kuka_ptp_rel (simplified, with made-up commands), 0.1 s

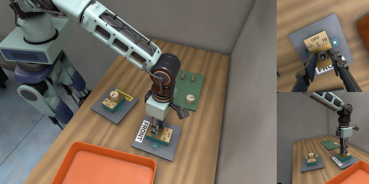R joints 46 63 30 62 -30 62 -172, 583 -336 76, 1 0 -100, -40 -92 0, 34. Torso joints 429. Base. Camera 553 -715 689, -7 66 -75, 99 12 1

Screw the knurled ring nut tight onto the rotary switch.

PTP_REL {A1 0.03, A2 0.07, A3 -0.04, A4 0.03, A5 0.01, A6 -0.12, A7 0.07}
GRIP(12.4)
